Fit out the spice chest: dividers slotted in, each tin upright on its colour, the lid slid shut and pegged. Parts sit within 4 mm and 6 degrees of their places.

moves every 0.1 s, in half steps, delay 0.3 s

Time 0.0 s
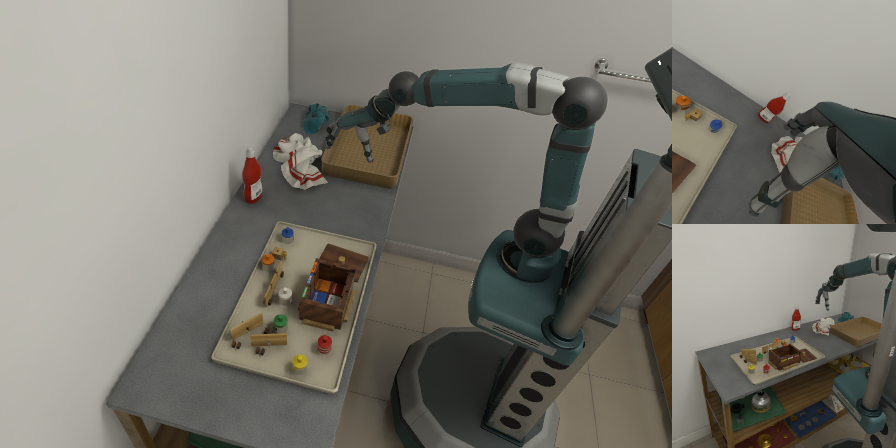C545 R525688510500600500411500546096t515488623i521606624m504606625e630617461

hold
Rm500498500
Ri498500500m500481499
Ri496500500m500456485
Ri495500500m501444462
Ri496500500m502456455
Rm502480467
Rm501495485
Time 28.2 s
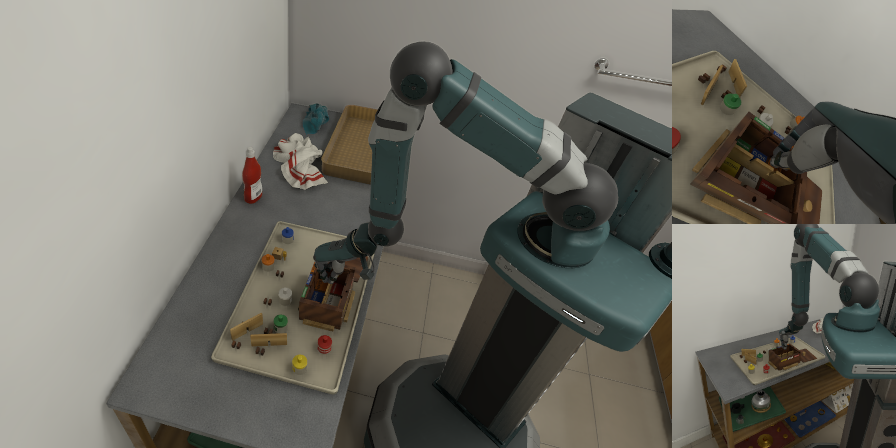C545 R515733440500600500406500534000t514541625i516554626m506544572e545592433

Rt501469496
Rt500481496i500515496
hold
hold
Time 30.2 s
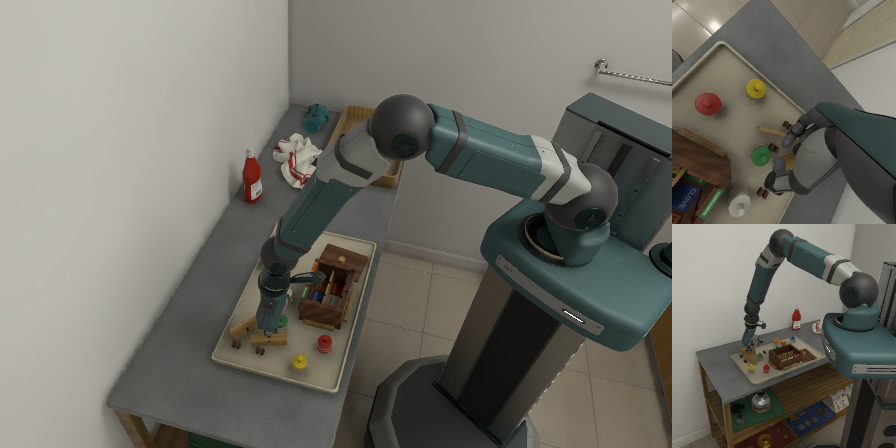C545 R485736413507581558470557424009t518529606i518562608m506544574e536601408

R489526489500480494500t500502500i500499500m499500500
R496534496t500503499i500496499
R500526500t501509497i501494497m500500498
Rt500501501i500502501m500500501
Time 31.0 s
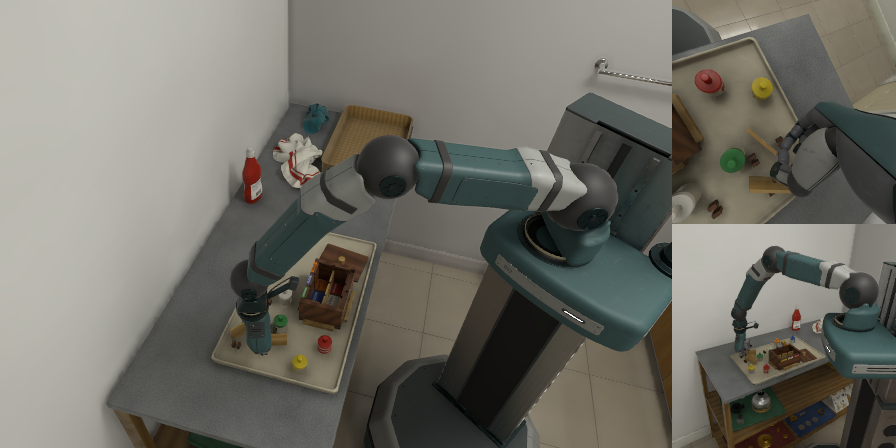C545 R478742407495580560507560420000t518538605i519555606m506544573e532616402

R500508500t500505500i500495500
Rt500504500i501496500
Rt500504500
Rt500499499i500499499
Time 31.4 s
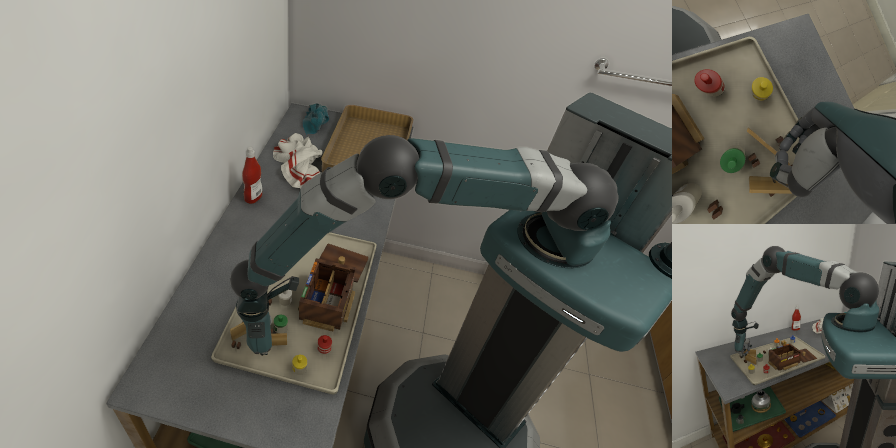C545 R478743407495580560507560420000t518539607i519554608m506544574e532616402

Rt500502498i500497498m500500498
Rt502495508i500496498m500500497
Rt504494510
Rt503493510m500500499
Rt501490508
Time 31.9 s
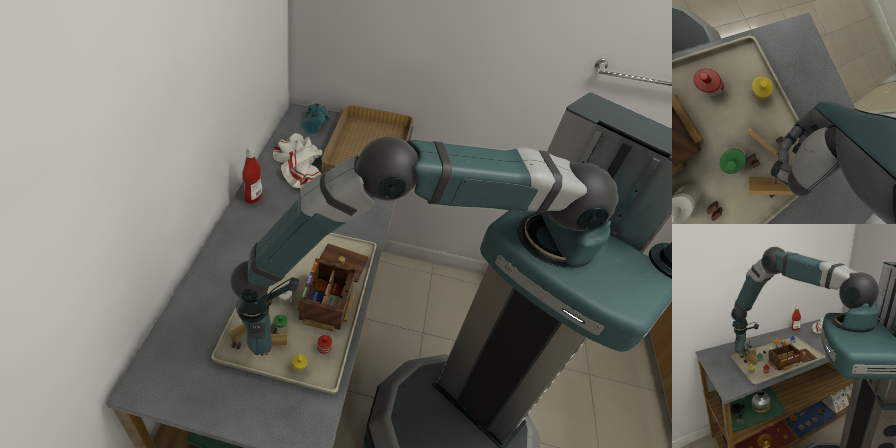C545 R478743407495580560507560420000t518540606i519552608m506544573e532616402

Rt499491506
Rt499492505
Rt499495503
Rt500497502
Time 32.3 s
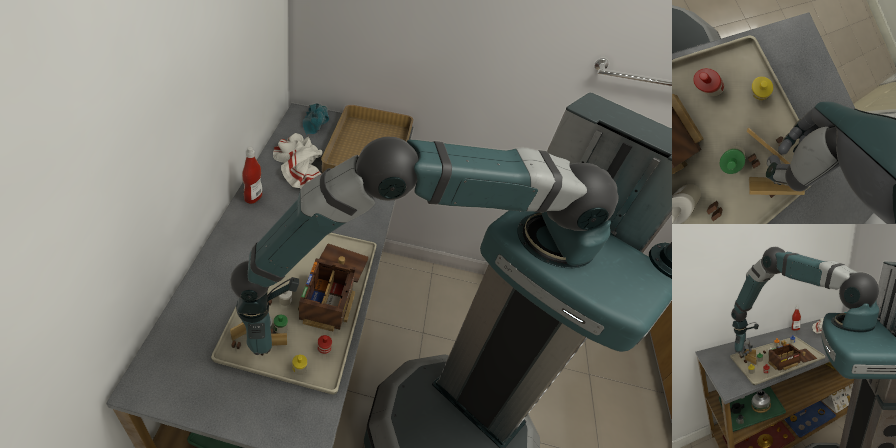C545 R478743407495580560507560420001t520530619i520549607m506543571e532616402

Rt500498502
Rt500498501
Rt500498501
Rt500498501
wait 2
R502506502
R502512502
R500518502
R500520502
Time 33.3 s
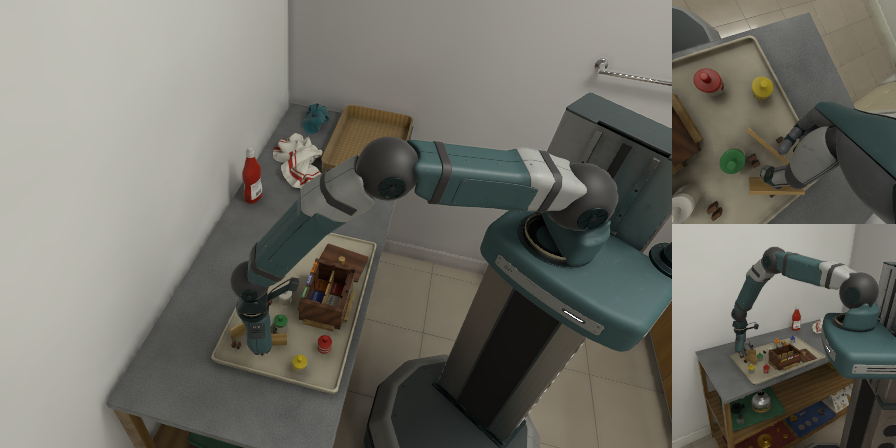C545 R478743407495580560507560420011t519521624i520549607m506543571e532616402

R500524500
R500528500
R500524500
R500514500
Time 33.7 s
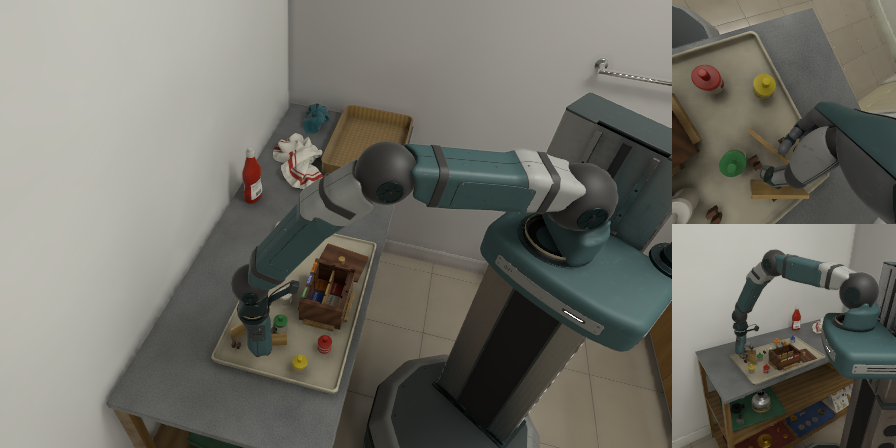C545 R478747407495580560507560420011t519521625i520549607m506543571e532619402

R500506500
hold
R500500500
hold
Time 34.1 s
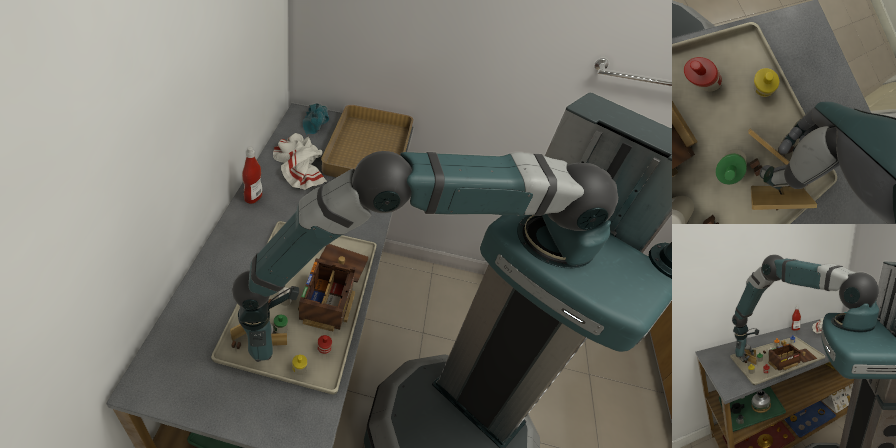C545 R479751407495580560507560420011t519520625i520549607m506543571e531623402

Rt500492500
Rt500508500
Rt500523498
Rt500527496
Rt502527494
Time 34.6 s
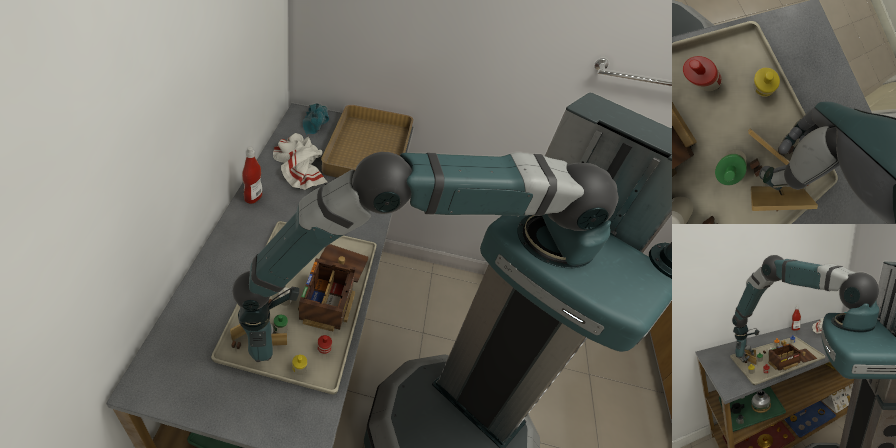C545 R479752407495580560507560420014t519518625i520549607m506543571e531624402

Rt503523492
Rt503525490
Rt504525490
Rt504525490
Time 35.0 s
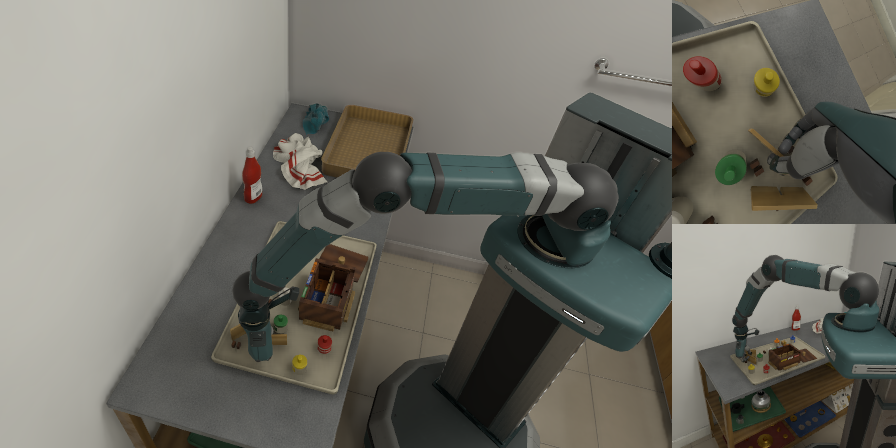C545 R479751407495580560507560420000t519539623i519551607m506544571e531624402

hold
hold
Ri501495498
hold
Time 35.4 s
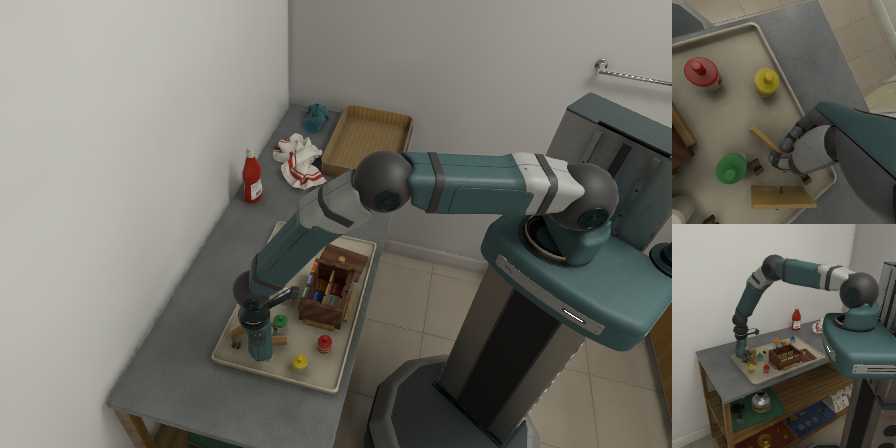C545 R479751407495580560507560420000t519542623i519553608m506544572e531623402

R500502500
R500488500
R500470500
R500450500
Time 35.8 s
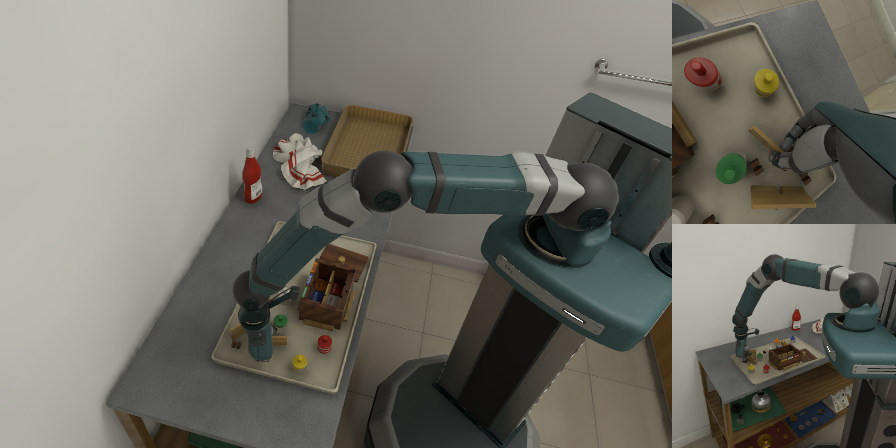C545 R479751407495580560507560420000t519543624i519554608m506544572e531623402

R500434502
R504422504
R509418511500502500500
R526436528500506502500
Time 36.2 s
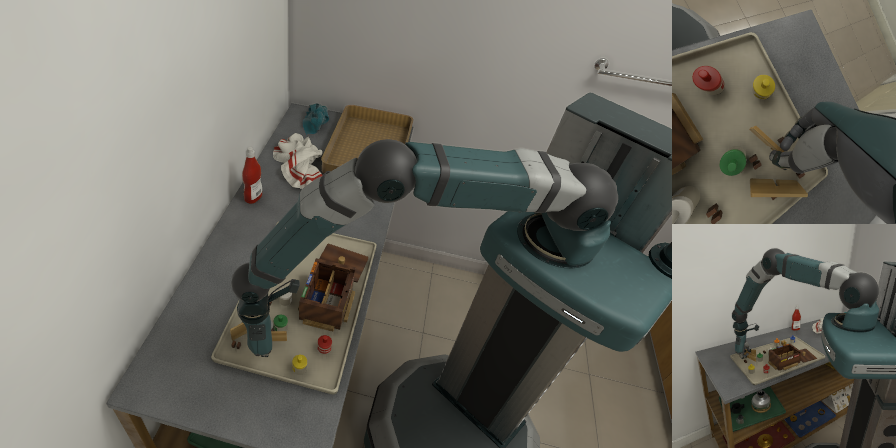C545 R479743407494580560507560420000t519544623i519556608m506544572e532618402

R545460547500510504500
R565482569500514506500
R578494584500516506500
R588498593501520508500
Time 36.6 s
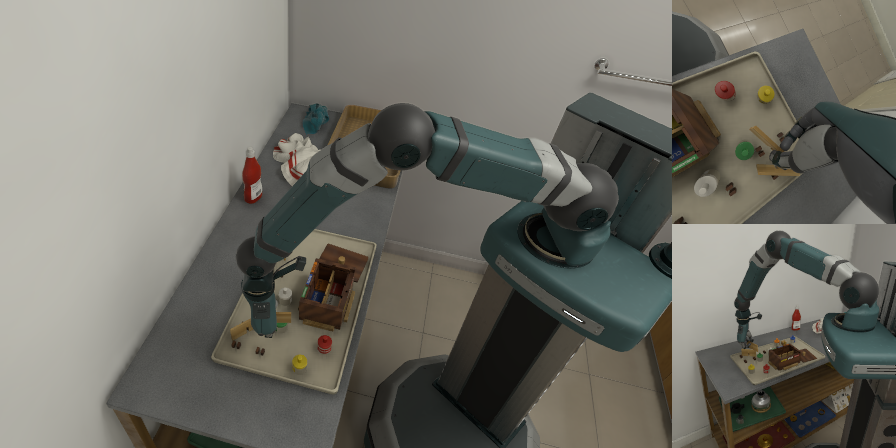C545 R482729411495580560504560420000t519544623i519556608m506544572e536603404

R590498593501522508500
R584498588501522508500
R573500577501520508500
R556502560502516506500
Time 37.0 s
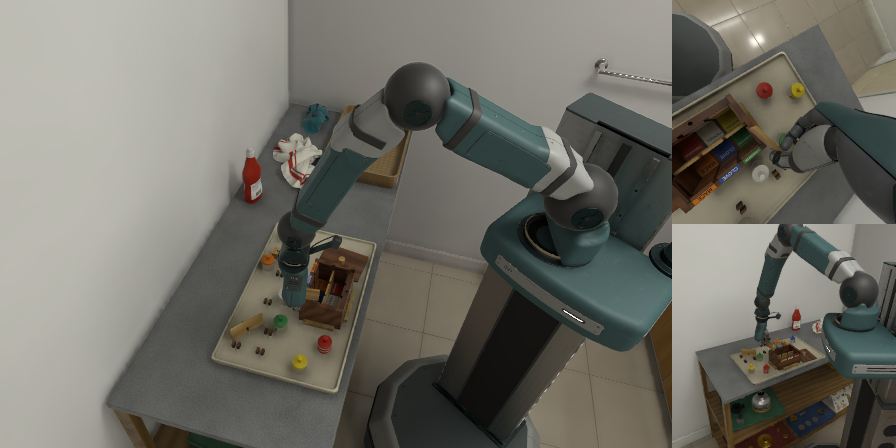C545 R499727429498579561490560421000t519544623i519556608m506544572e541592414

R537506541502512502500
R518510521
R507512509500502500500
R502508502
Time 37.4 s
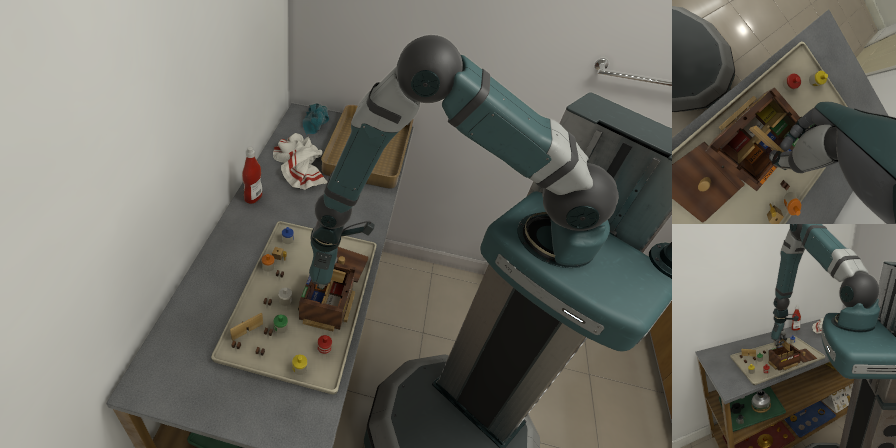C545 R513727444502579562476560424000t519545623i519556608m506544572e546586425

hold
hold
R500504500
R500508502
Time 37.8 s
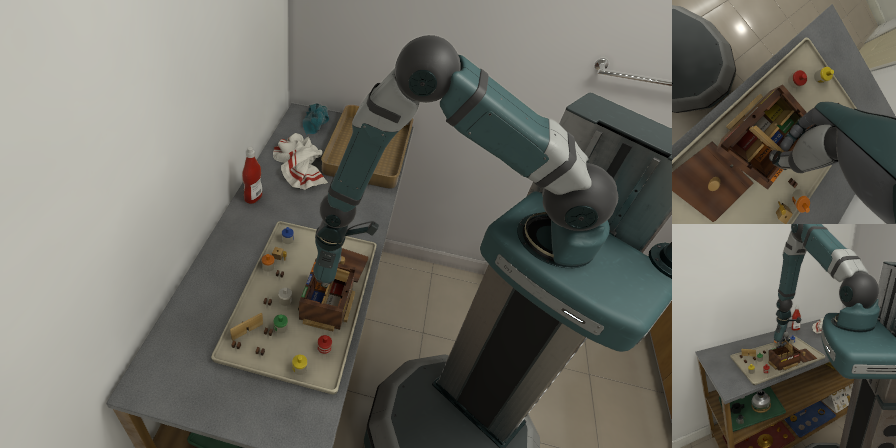C545 R515729445503579562475560424000t519545623i519556608m506544572e546587427

R500512504502502502500
R500514504
R502514502500500502500
R502514502
R500512502500500500500
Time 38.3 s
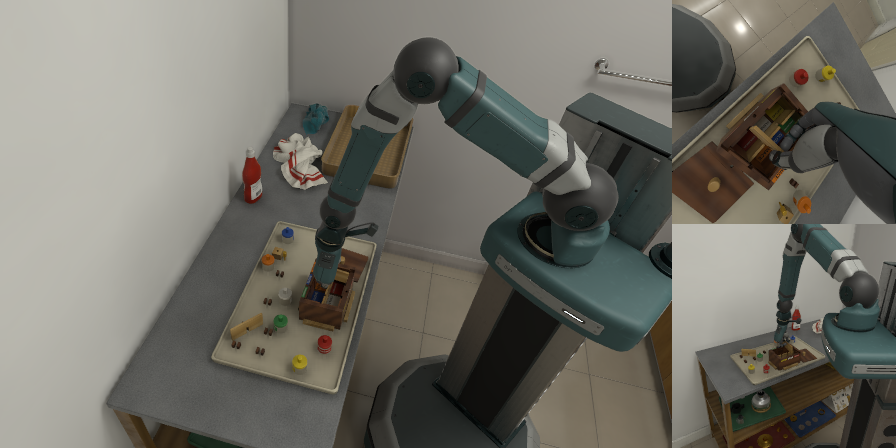C545 R514731446503579562474560424000t519545623i519556608m506544572e545588428

R500510502
R500512504498502494500
R498512506497502490500
R498514506497502488500
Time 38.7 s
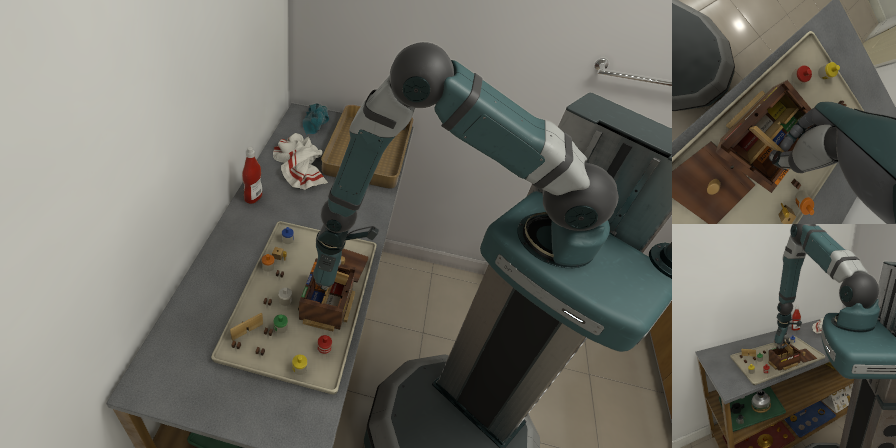C545 R514734446502578562474560425000t519544623i519555608m506544572e544591429

R498516506495500486500
R500516506497500488500
R500516504497500492500
hold
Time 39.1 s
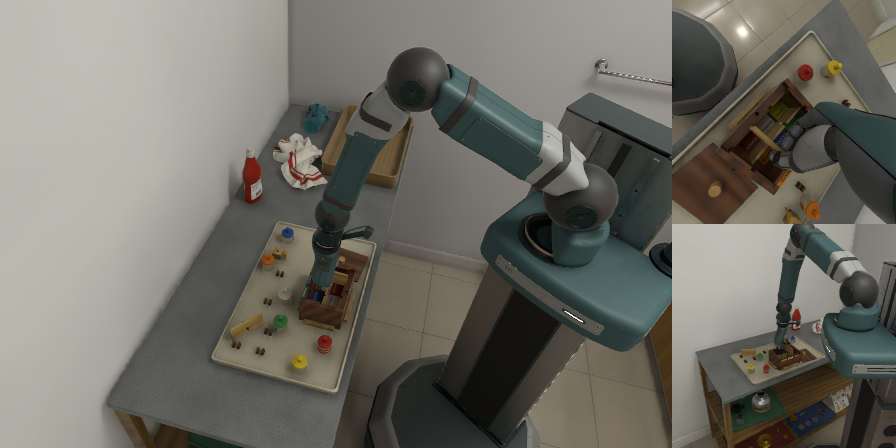C545 R514735447507579561476560424000t519544623i519555608m506544572e543593429

R502508502t513520490
hold
R502504502500500498500
Rt511520490
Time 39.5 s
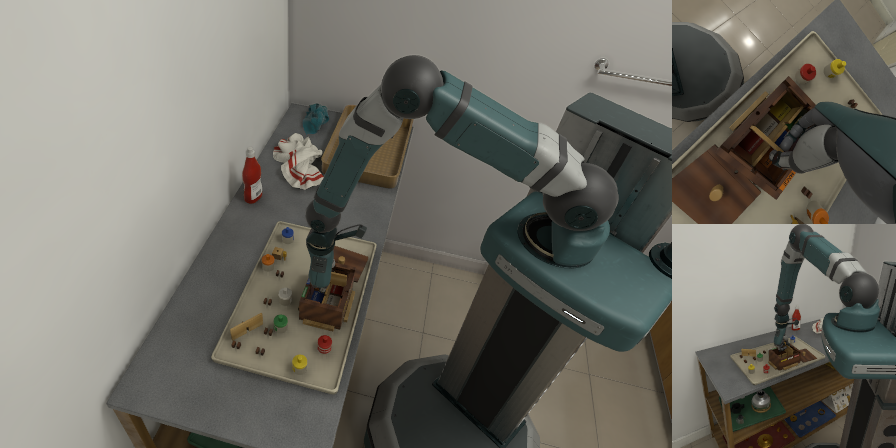C545 R514738447513580559480560423000t519545623i519555607m506544572e541597430

hold
R504502500500500500500t511494501i500499500
Rt510475503
Rt509477502
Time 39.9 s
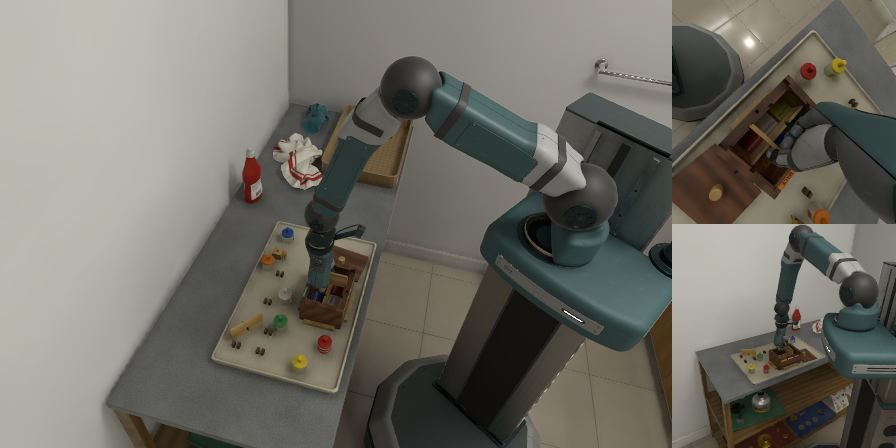C545 R513738448513580559481560423000t525544623i519556608m506544572e541597430

Rt503480501
Rt494482500
Rt491484500
Rt491489500
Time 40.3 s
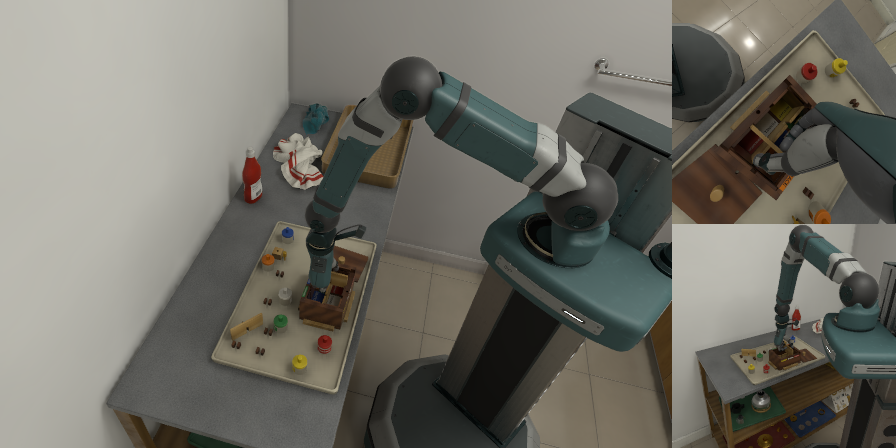C545 R514738448513580559481560423010t535525626i519555607m506544572e541597430

hold
hold
hold
R500498498t492500494i500501500m500500503
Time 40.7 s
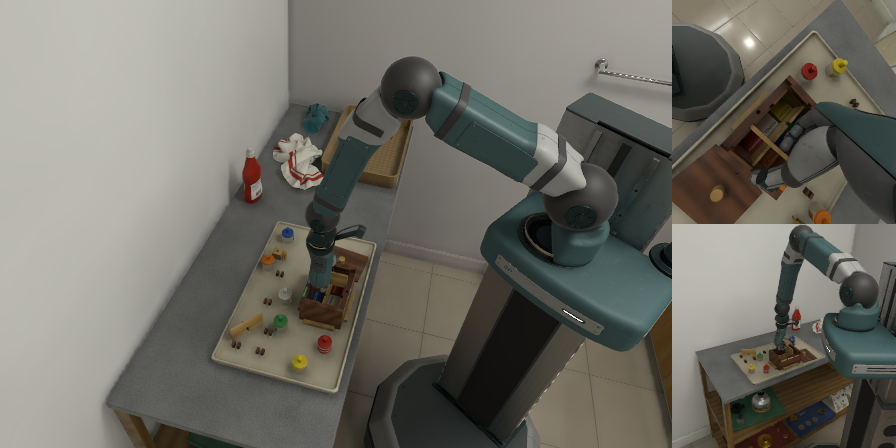C545 R514738448513580559481560423026t526508626i519555608m506544572e541597430

R498494494t490501491
R498478494500498500500
R500466496500500500500t496502491
R500466500502506504500t499504491
R500476502501516508500t500505491
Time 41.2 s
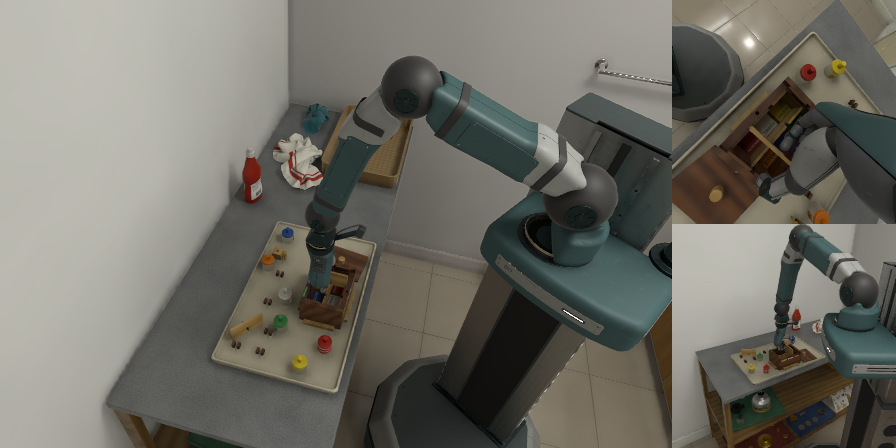C545 R514737447513580559481560423025t518510620i519556608m506543574e541597430

R502486502503534514500t501505493
R502496502503550520500t501505496
R502500504500566528500t501504498
R504500506498576534500t500505499
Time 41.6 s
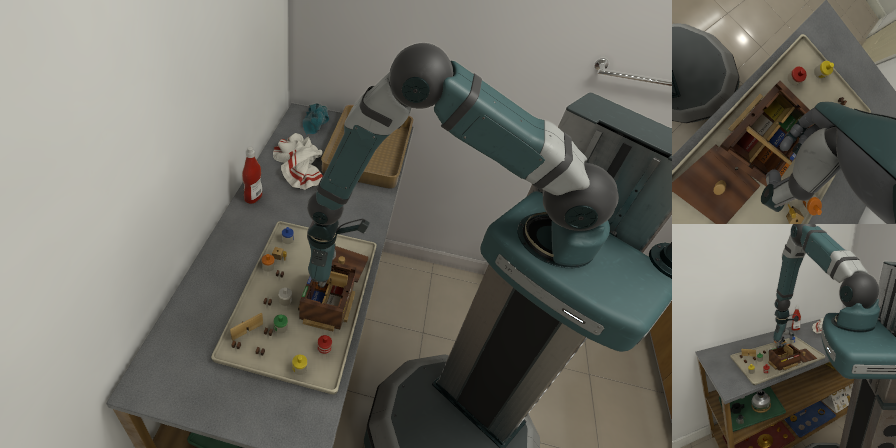C545 R514731447514580559472560425021t516514609i519556608m506544574e544591429

R506500504493578538500t500505500
R506498504491578539500
R506498504487576541500t501505500
R508500505483576543500t501505500
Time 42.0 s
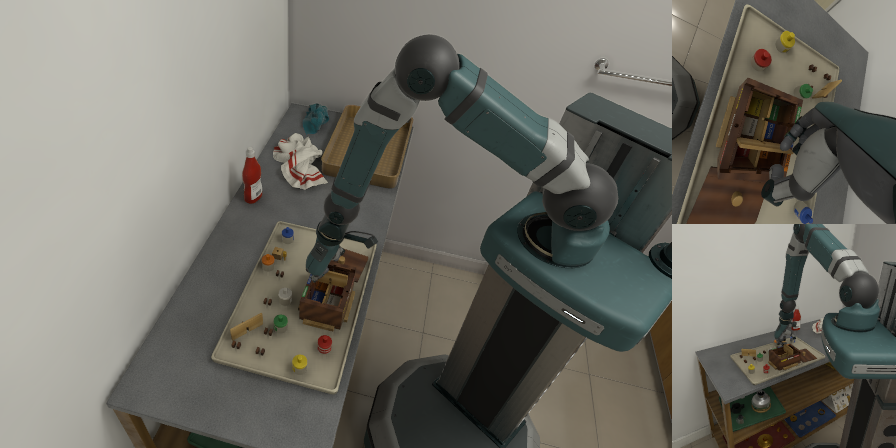C545 R515731448524584548429549450015t517520606i519556608m506544574e546588431

R508502505479574545500t501505500
R508502505477570546500t501505500
R506500504477560544500t500505500
R506502502479550539500t500505500
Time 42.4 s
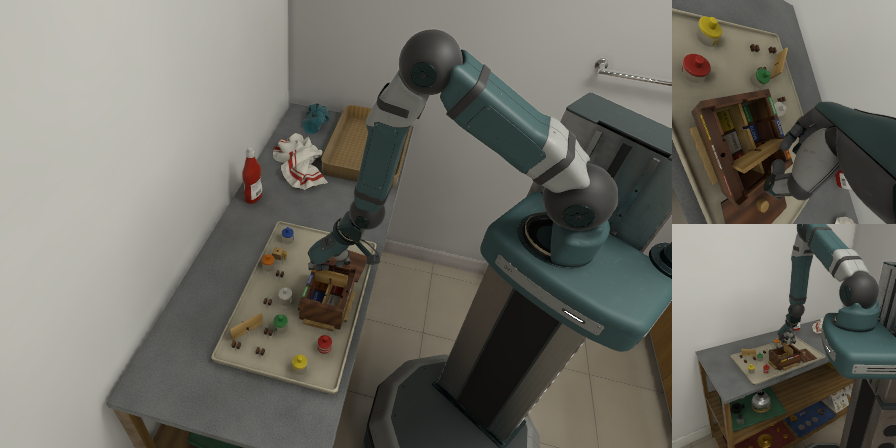C545 R516731448518595526402520495009t517526606i519556608m506544574e547587434

R504502502484534527500t500505500
R504502502489520517500t500505500
R502500502495510510500t500505500
Rt500501499i500499499m500500499
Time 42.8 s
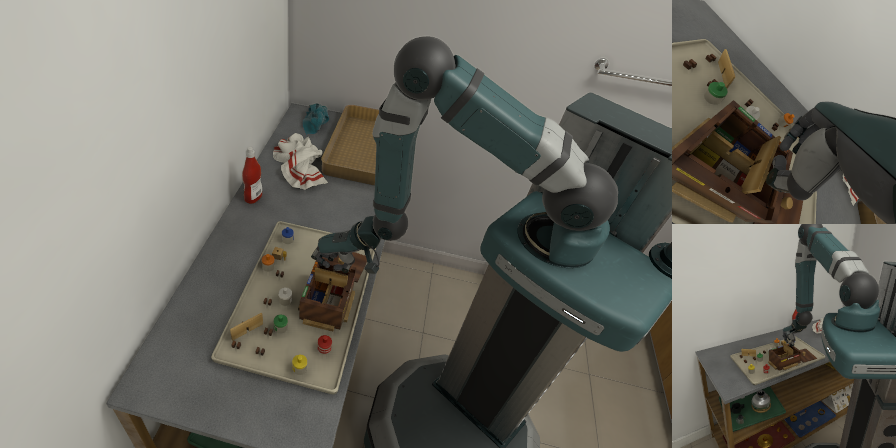C545 R516732447496600507406493534003t518531607i519556608m506544574e546592437

R500500500t501504497i501495497m500500497
Rt500500499i500499500m500500499
R498502500t500503500i500497501m500500501
R500510500t500503502i500498502
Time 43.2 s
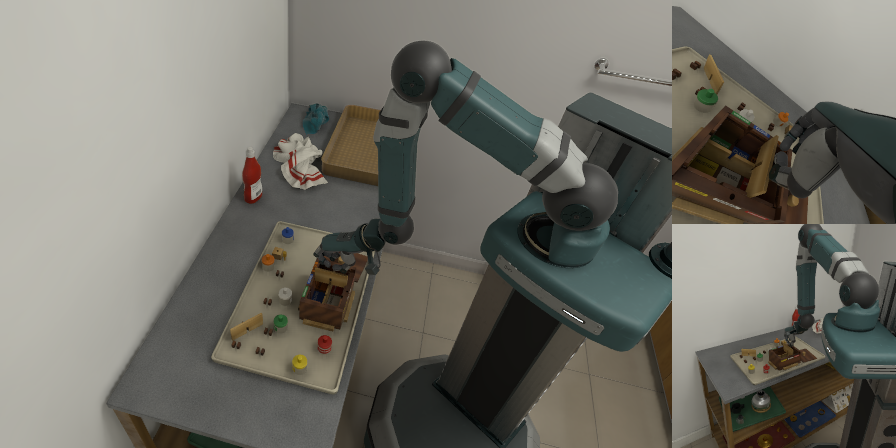C545 R516732448490599504409489541000t518536606i519556607m506544574e546594439

R500518500
R498520500t500504501
R498518500t500500499i500499499
R500516500t500506496i501493496m500500498
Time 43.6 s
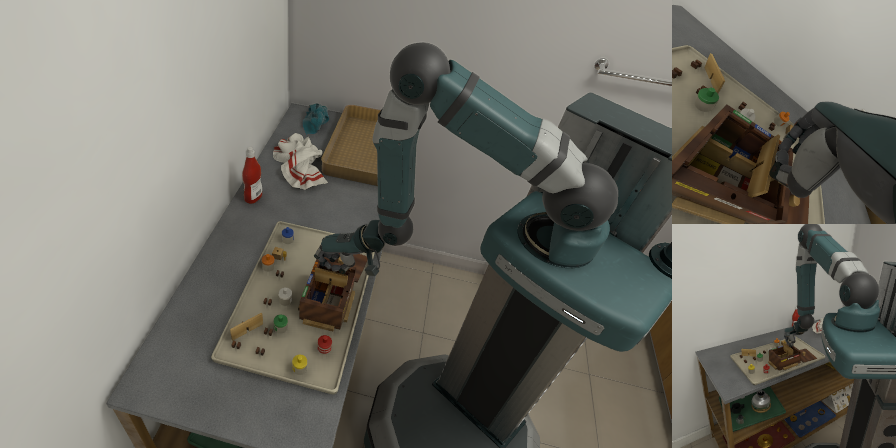C545 R516733448490599504409489541000t518539606i519552608m506543574e545595439

R500518500t501507496i502492495m500500497
R500522500500500498500t502513493i503487492
R500524500t503517490i503484489m500500497
R500524500i500486490m500500497
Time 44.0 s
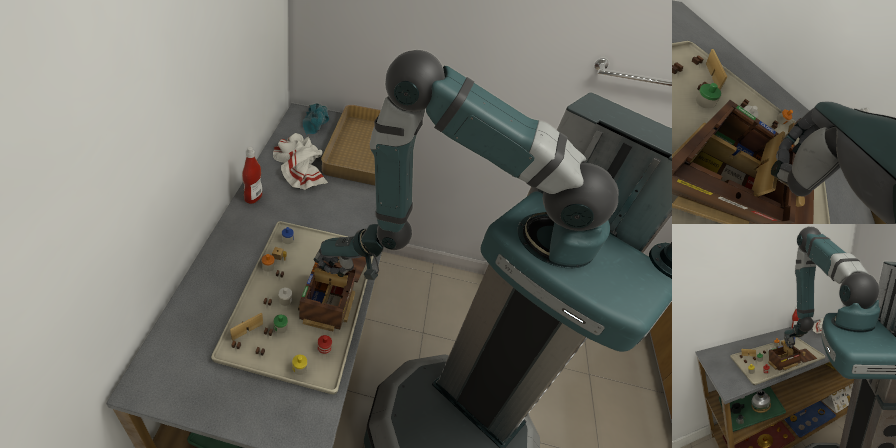C545 R516736448490599504409489541000t518540605i519552607m506544573e544599439

R500526502t503516490i502485489m500500497
R502528502m500500497
R502530500m500500497
R502528500m500500497
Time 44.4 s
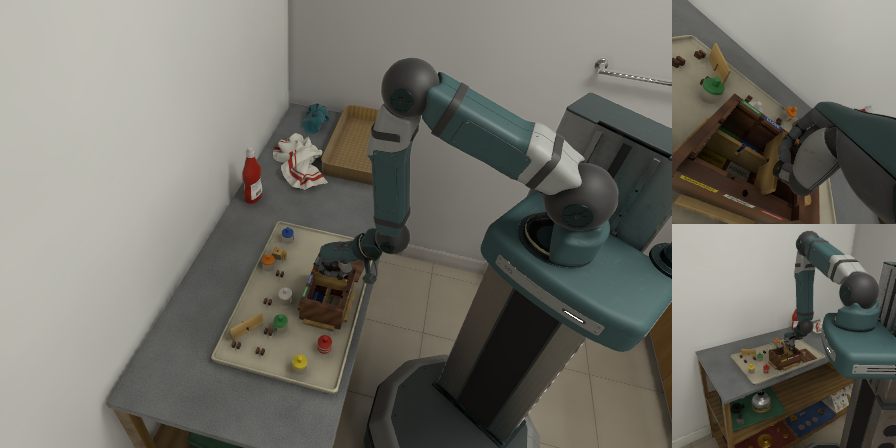C545 R516740448491599504409490540000t516542605i520550607m507544570e543602440

R500524500m500500497
R500518500m500500497
R500514500m500501498
Rm500501498
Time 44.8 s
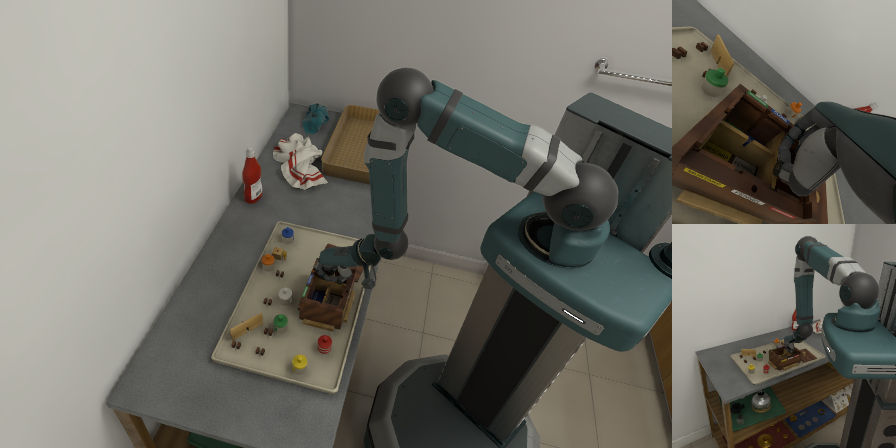C545 R516745448491599504409490540000t516542605i520550607m507544566e541607441

hold
hold
R500494500t504515491i503487490m500500501
R500472500t502507496i501495496m500499505
R498442500t501497500i499505500m500499509
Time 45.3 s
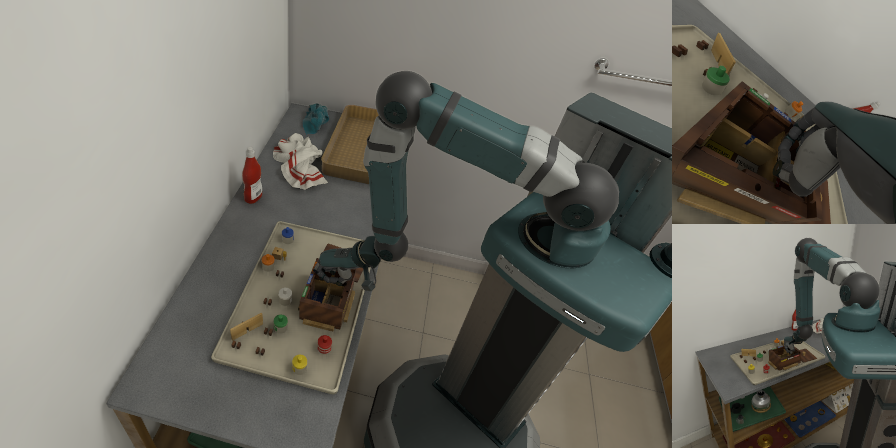C545 R516746448490599504409489541000t516541605i520550607m507545563e541609441

R496424498498500498500t501493501i498509500m500499506
R481442491490502495500i499508501m500500506
R459474479483506489500i499505501m500500502
R430496465473510482500m500500502
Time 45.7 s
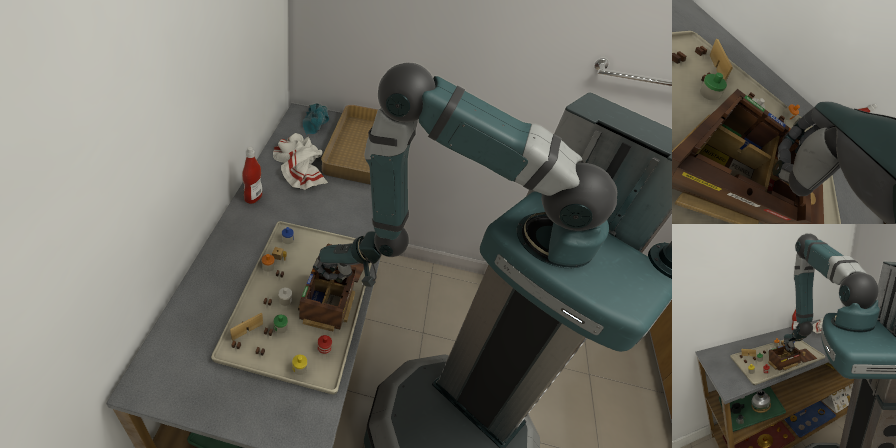C545 R516740448491599504409490540000t517541605i520551607m507544567e543603440

R409504451466516473500m500500502
R396504444464522467500
R388504438467526463500
R386506436471528460500
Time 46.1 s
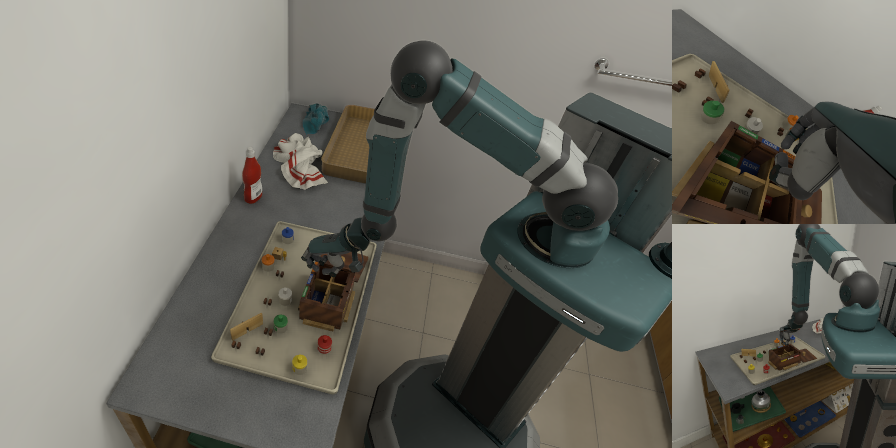C545 R508733443498600493410502545001t517535606i518559608m507543572e545593434

R390506436475530458500
R398504440481530461500
R410504447489528465500
R433510461492522473500
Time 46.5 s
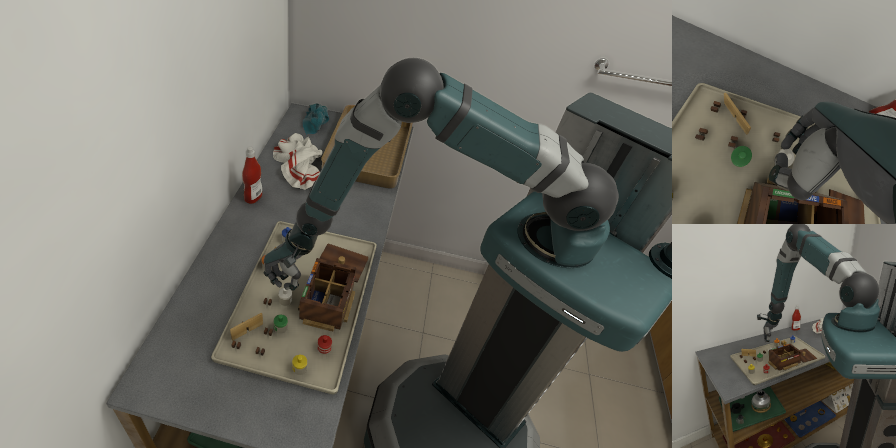C545 R486734430520592467424535555002t517534606i518559608m507543574e540597425

R456520475497516482500
R477536486499508492500
R492546495
R498532500
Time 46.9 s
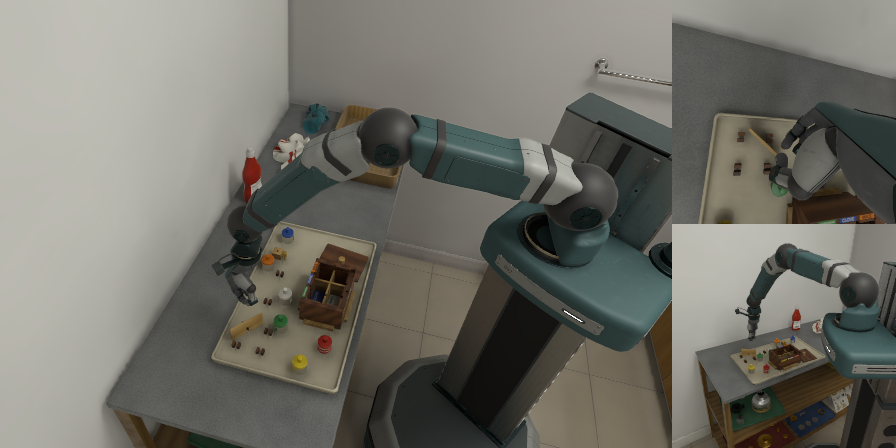C545 R468735418534581453449558563002t517534606i518559608m507543574e533616418

R500512502
hold
hold
R500504500t501505500i501495500
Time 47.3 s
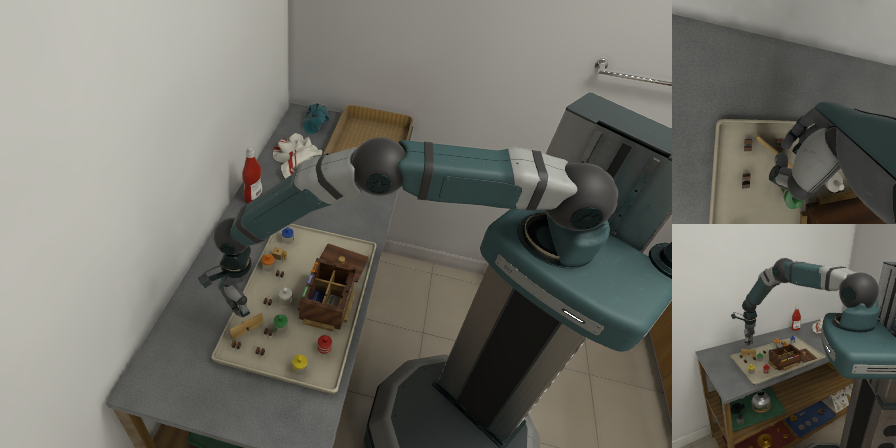C545 R465742416536580451453560564002t517534606i518559608m507543574e532628417

R500506500
Rt500504500i500495500
R500502500i501495499
hold
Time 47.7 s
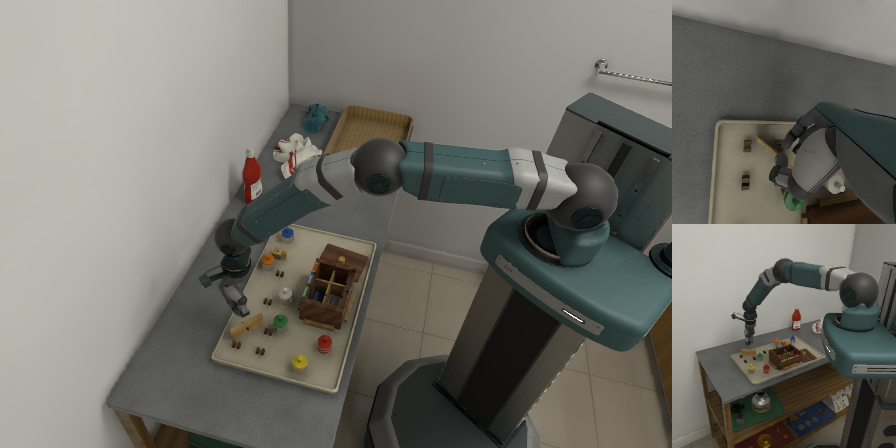C545 R465743417536580451453560564001t517535606i518559608m507543574e532628417

Rt500502500i500497500
Rt503496508
Rt504495510i500499500
Rt503494509
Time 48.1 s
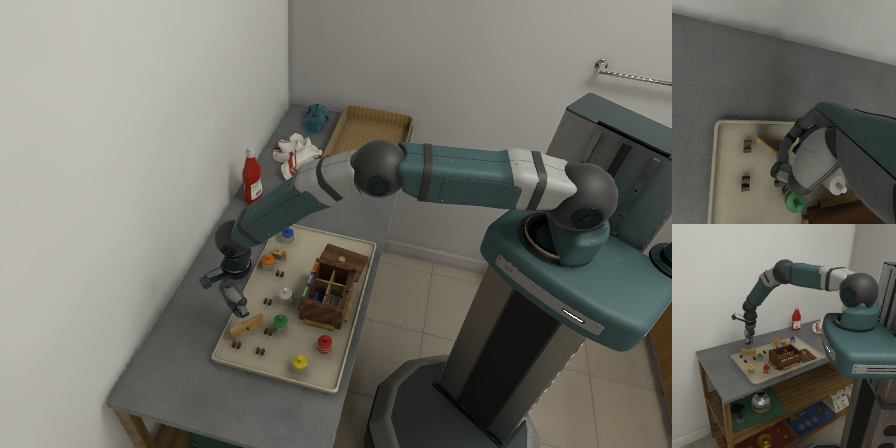C545 R465744417536580451453560564000t518539606i519552608m507543574e532629417

Rt500490508
Rt499491507
hold
Rt500495504
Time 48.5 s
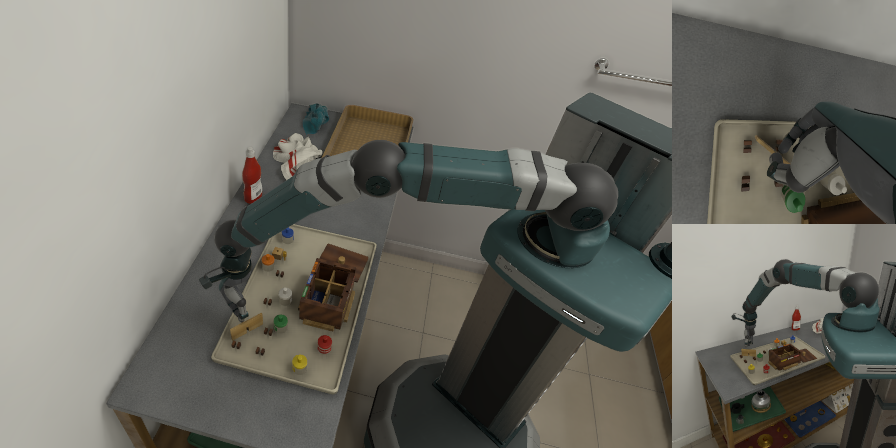C545 R465744417536580451453560564000t521534615i519551608m507543574e532629417

Rt500497502
Rt500497502
Rt500497501
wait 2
R500504498
R500508498
R500514498
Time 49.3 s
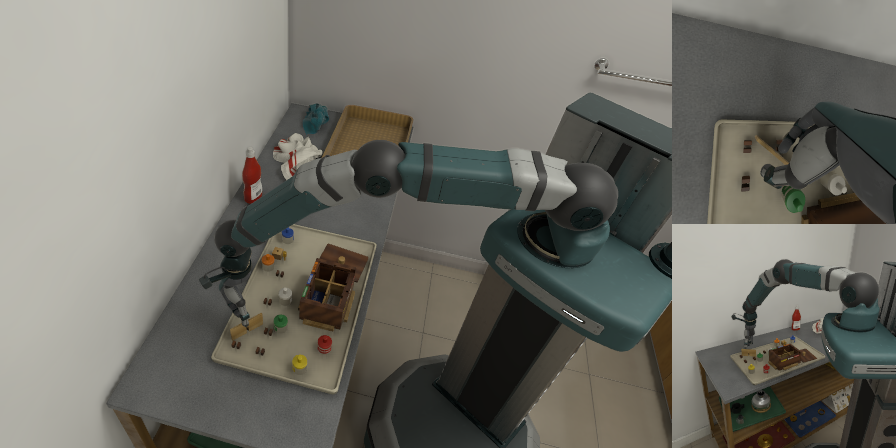C545 R465744417536580451453560564011t520522624i519551608m507543574e532629417

R502518498
R502524498
R500526500
R500524500
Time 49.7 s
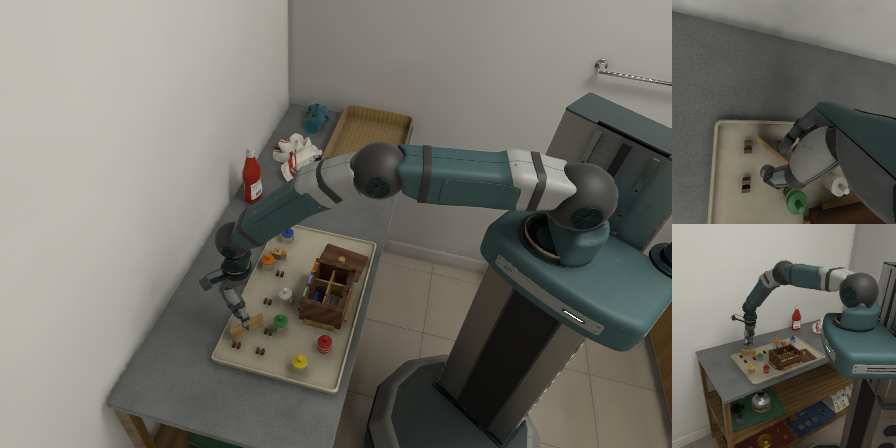C545 R465745416536580451453560564011t520521624i519551608m507543574e532630417

R500516500
hold
R500502500
hold
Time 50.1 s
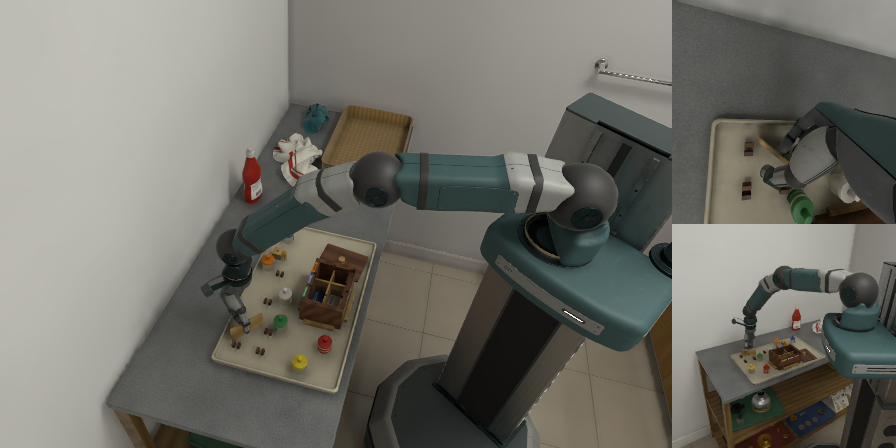C545 R465750416536580451453560564011t520521624i519551608m507543574e532635417

hold
Rt500493501
Rt500510500
Rt500524497
Rt500527496
Rt502526494
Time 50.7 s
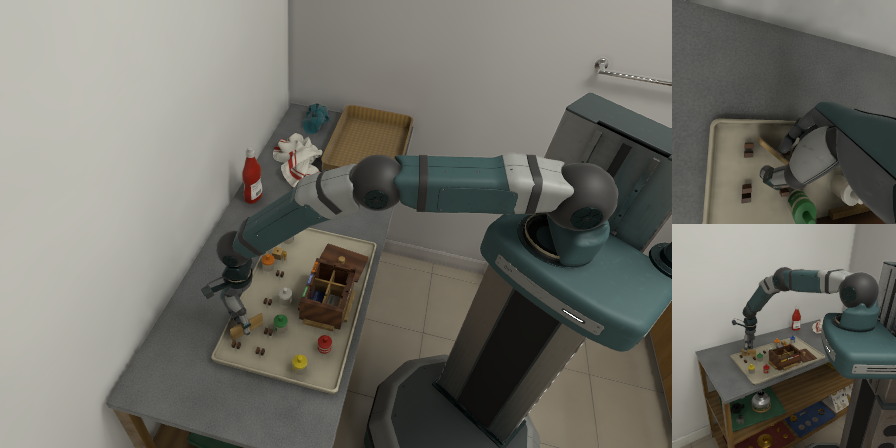C545 R465751416536580451453560564014t520518625i519551608m507543574e532636417

Rt503523492
Rt502525490
Rt503525490
Rt504525490
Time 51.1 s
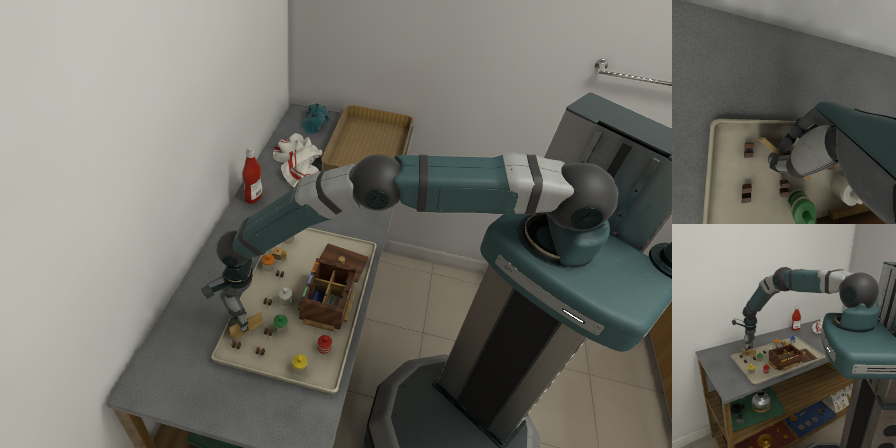C545 R465751416535580451453560564000t520541623i519553608m507543574e532636417

Rt503524490
Ri500495499
Rt503522489
R500504500
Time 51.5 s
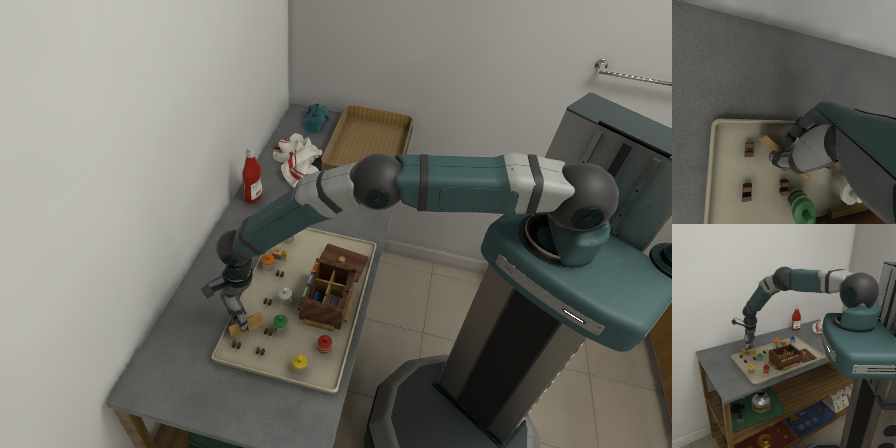C545 R465750416535580451453560564000t519544623i519556609m507543574e532636417

R502490500
R502470500
R500450500
R500436500500502500500
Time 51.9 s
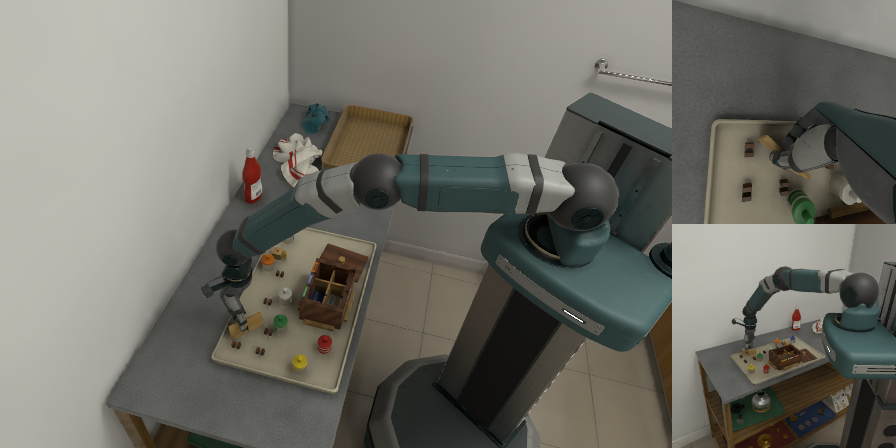C545 R465750416535580451453560564000t519545623i518556610m507543574e532636417

R504422502
R514416507500506500500
R535434517500516502500
R560458526500528504500
